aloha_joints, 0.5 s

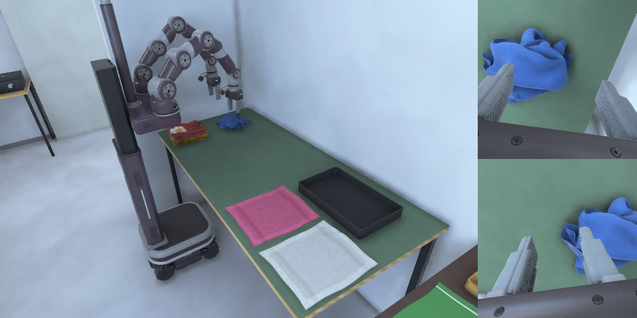R joints -16 47 11 87 9 36 -13, 493 -48 955, -3 8 -100, -38 92 9, 50. L joints -4 43 -3 110 0 30 5, 466 159 990, 1 0 -100, -1 100 0, 94. Torso joints 790. Base. Camera -260 -1556 1629, 38 76 -52, 87 -49 -7
[-0.077, 0.747, -0.058, 1.918, -0.008, 0.527, 0.092, 1.00, -0.273, 0.812, 0.184, 1.526, 0.150, 0.626, -0.236, 0.53, 0.790, 0.000, 0.000, 0.000]

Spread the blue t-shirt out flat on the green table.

[-0.095, 0.768, -0.054, 1.898, -0.008, 0.521, 0.110, 1.00, -0.163, 0.893, 0.221, 1.452, 0.546, 0.649, -0.553, 0.53, 0.790, 0.000, 0.000, 0.000]
